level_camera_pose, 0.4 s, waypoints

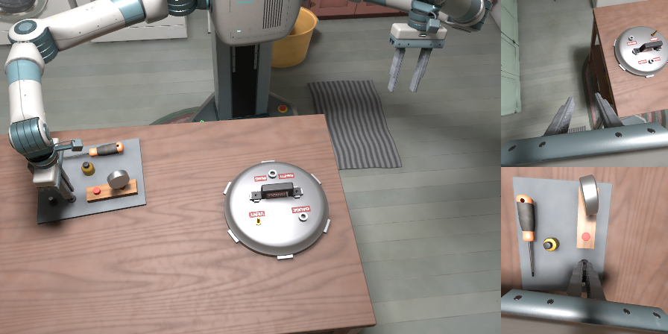R -479 1055 577, 0 100 0, 13 0 -99, 9. L 440 864 813, -2 93 -36, -100 -5 -7, 52. Base. Camera 1109, 2 85 53, 100 -3 0
R380764394500600500513500401009 L610716453498593464400495493052 B500500500

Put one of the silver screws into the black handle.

R390742394500600500512500401000
